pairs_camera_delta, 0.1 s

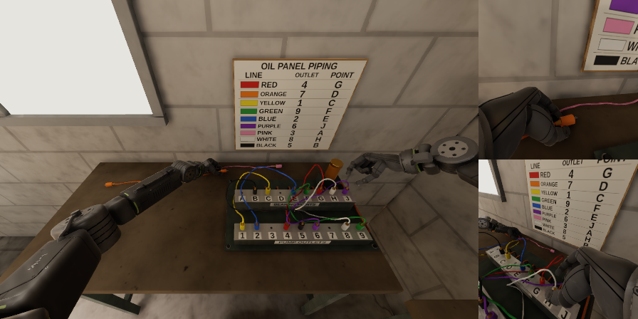R 350 52 526, -56 72 42, -25 -63 74, 17, tips 13 18 104, 13 60 105, 5 37 62, -8 34 55, -18 33 50. L -82 52 778, 69 47 55, 14 67 -73, 7, tips 14 -25 104, 13 -54 105, 5 -36 62, -8 -34 55, -18 -33 50. Base. Head 0 42. Camera 571, 0 -74 -67

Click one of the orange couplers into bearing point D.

R: position x=+0 y=+0 z=+0 grip=-1 thumb thumb_x=+0 thumb_y=+0 thumb_z=+0 index index_x=+0 index_y=+0 index_z=+0 middle middle_x=+0 middle_y=+0 middle_z=+0 ring ring_x=+0 ring_y=+0 ring_z=+0 little little_x=+0 little_y=+0 little_z=+0 | L: position x=+0 y=+2 z=+2 rotation rx=-0.1 ry=-0.1 rz=+0.1 grip=+4 thumb thumb_x=-1 thumb_y=+3 thumb_z=+1 index index_x=+0 index_y=-3 index_z=+1 middle middle_x=+0 middle_y=+0 middle_z=+1 ring ring_x=+0 ring_y=+0 ring_z=+1 little little_x=+0 little_y=+0 little_z=+1 | base forward=+0 left=+0 turn_left=+0.0
